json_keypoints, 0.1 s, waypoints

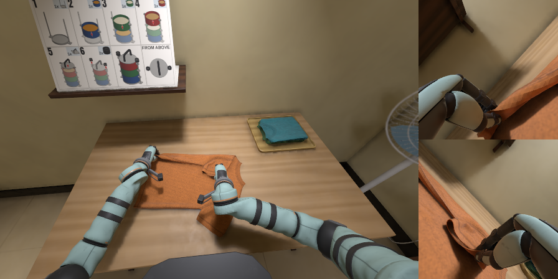R 459 -80 819, 40 -5 -91, 91 -10 40, 0, tips 14 33 105, 18 41 105, 4 40 106. L 588 192 814, 52 -6 -85, -85 9 -52, 0, tips 13 -30 105, 19 -41 105, 4 -42 106. Base. Head -5 42. Camera 123 -7 1404, 68 -7 -73, -9 -100 1
{"right": {"points": [411.2, -74.6, 928.9, 450.3, -79.2, 815.1, 468.5, -81.2, 823.2], "thumb": [13.5, 32.6, 104.8], "index": [18.3, 40.8, 105.0], "middle": [3.9, 39.6, 106.2]}, "left": {"points": [525.6, 199.0, 916.5, 579.3, 192.6, 808.9, 596.3, 190.9, 819.4], "thumb": [12.5, -29.8, 105.0], "index": [18.7, -41.0, 105.2], "middle": [3.7, -41.8, 105.8]}, "base": [0.0, 0.0, 0.000], "head": [-0.088, 0.733]}

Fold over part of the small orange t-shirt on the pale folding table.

{"right": {"points": [408.3, -74.5, 924.1, 441.6, -78.0, 808.4, 460.1, -80.2, 815.5], "thumb": [13.8, 45.1, 100.3], "index": [17.3, 34.6, 102.5], "middle": [4.1, 34.2, 103.5]}, "left": {"points": [523.6, 199.5, 916.3, 576.8, 193.2, 808.5, 593.8, 191.4, 818.8], "thumb": [13.4, -44.3, 100.1], "index": [16.9, -32.2, 101.5], "middle": [4.0, -37.2, 103.6]}, "base": [-0.4, 0.2, 0.000], "head": [-0.083, 0.724]}
